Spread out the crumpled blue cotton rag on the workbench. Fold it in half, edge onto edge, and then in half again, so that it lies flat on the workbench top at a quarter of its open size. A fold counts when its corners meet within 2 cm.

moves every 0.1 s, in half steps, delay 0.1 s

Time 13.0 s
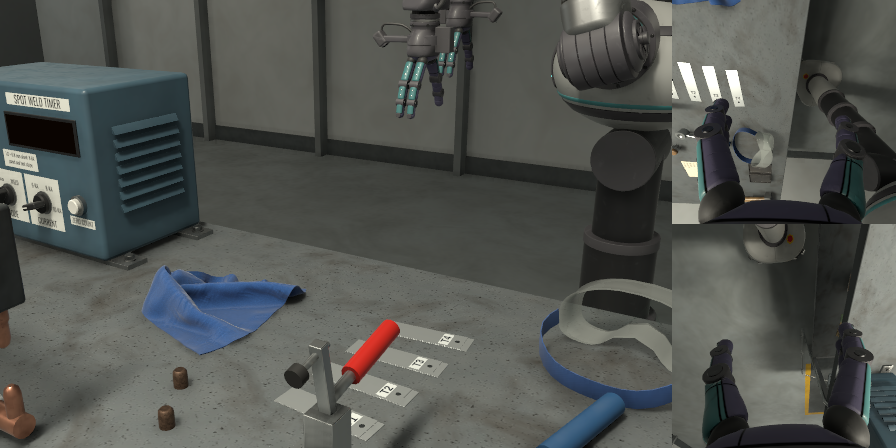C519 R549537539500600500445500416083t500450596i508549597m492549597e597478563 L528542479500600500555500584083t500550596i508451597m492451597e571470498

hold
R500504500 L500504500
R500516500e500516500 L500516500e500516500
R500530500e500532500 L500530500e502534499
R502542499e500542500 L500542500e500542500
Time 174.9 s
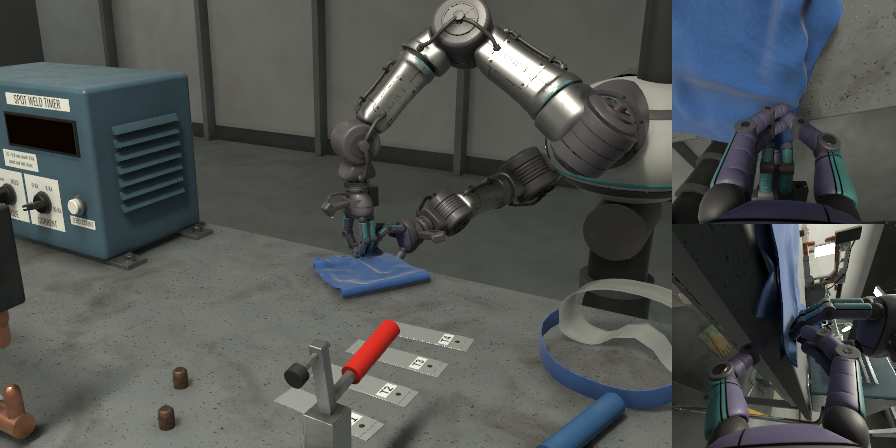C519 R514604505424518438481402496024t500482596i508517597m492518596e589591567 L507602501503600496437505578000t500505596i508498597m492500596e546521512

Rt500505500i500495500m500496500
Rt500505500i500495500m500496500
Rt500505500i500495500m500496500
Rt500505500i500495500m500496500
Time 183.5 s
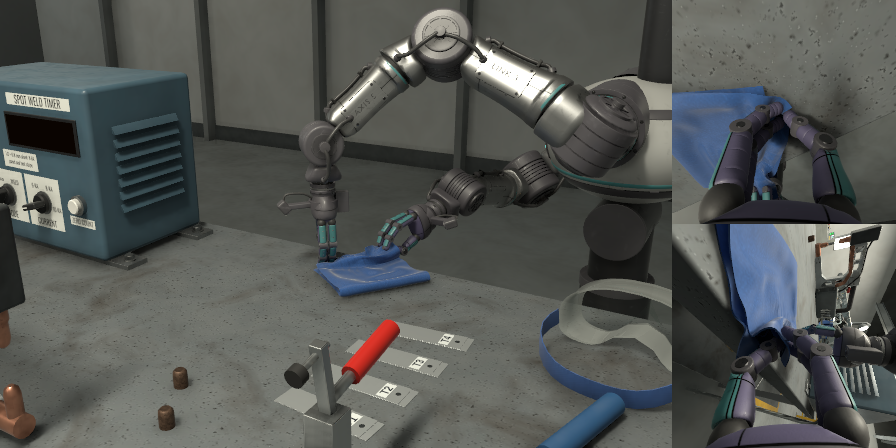C519 R518598498425531442471405488000t500496597i508503599m492505598e589591563 L494601497502600493478507597000t500506598i508494598m492497599e538525505

Lt500481490i500514493m500513493
Li500514493
hold
Lt500486491m500508495
hold
L500500500
L500492500
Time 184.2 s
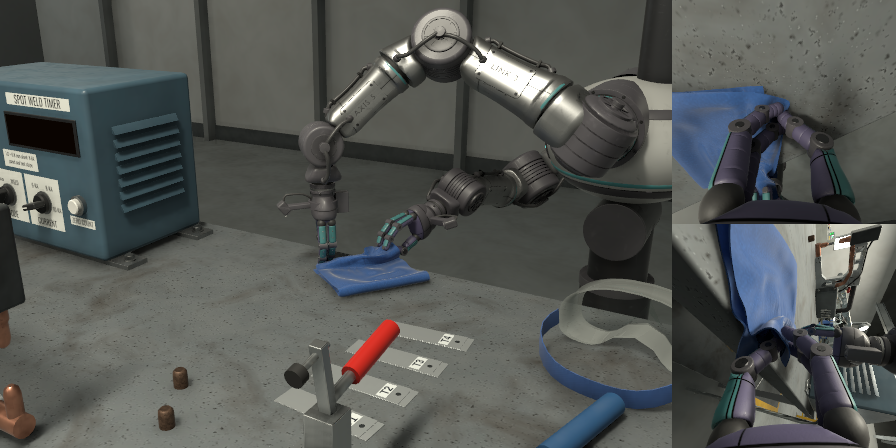C519 R518598498425531442471405488000t500496597i508503599m492505598e589591563 L494602497502600493478507597000t500500596i508494598m492503596e538525505

L500484500
L500482500
L502484499
L502490499
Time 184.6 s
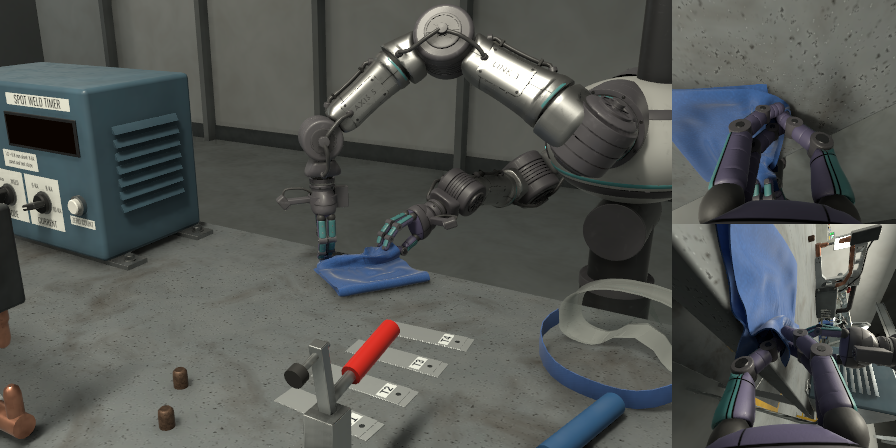C519 R518598498425531442471405488000t500496597i508503599m492505598e589591563 L494599497502600493478507597000t500500596i508495597m492503596e539524505

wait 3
Lt500490494i500510495m500505497
Lt500501498i500502498m500495500
Lt500513500i500493499m500485501
Lt500516501i500490500m500483501
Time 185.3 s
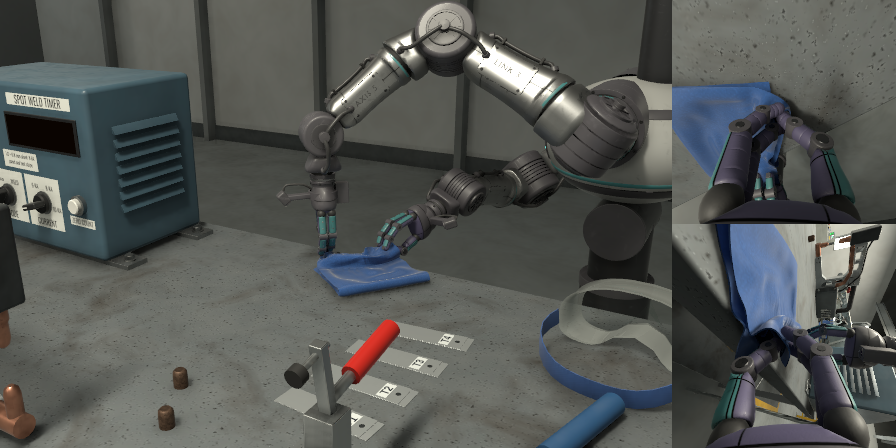C519 R518598498425531442471405488000t500496597i508503599m492505598e589591563 L495598497502600493478507597000t500500595i508495597m492502596e539523505

Lt500517501i500489500
Lt500508500i500493500
Li500497500
hold
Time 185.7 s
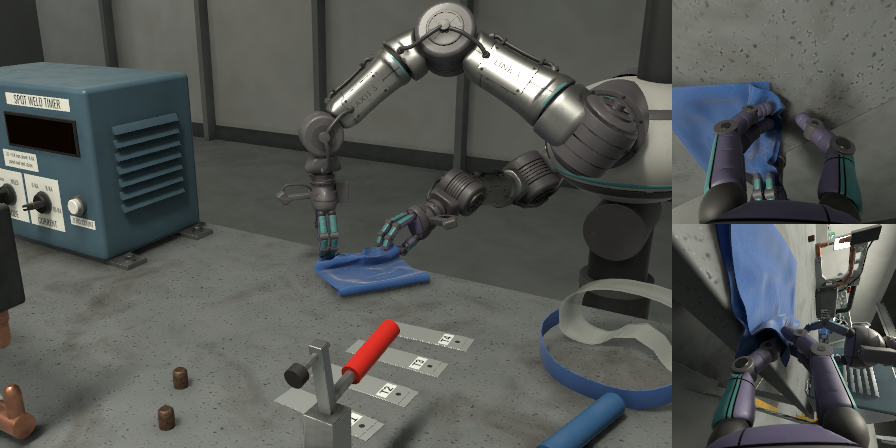C519 R518598498425531442471405488000t500496597i508503599m492505598e589591563 L495598497502600493478507597020t500517596i508485597m492486597e539523505

L499494503493500498500t500499500
L498486507482498496500i500501500
L500486511472498493500
L502492510467500493500
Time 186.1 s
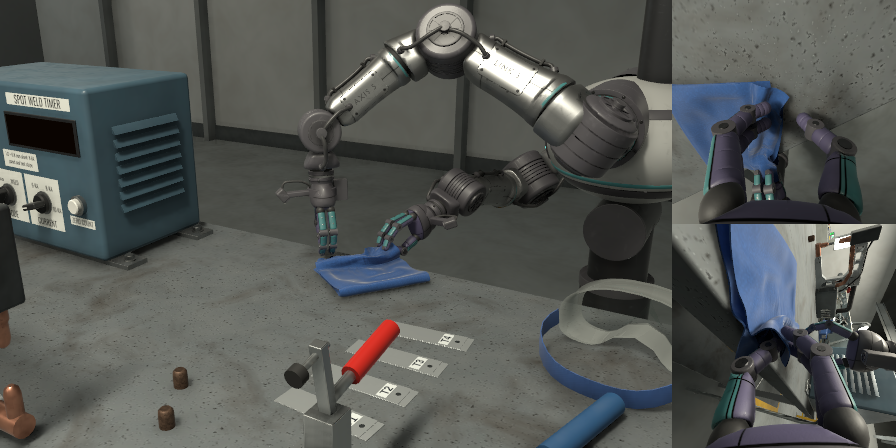C519 R518598498425531442471405488000t500496597i508503599m492505598e589591563 L494597497503599487478513597020t500516596i508484597m492485597e540525507

L500496506467500493500
L498498507470500494500
L500500506479500495500
L501500502
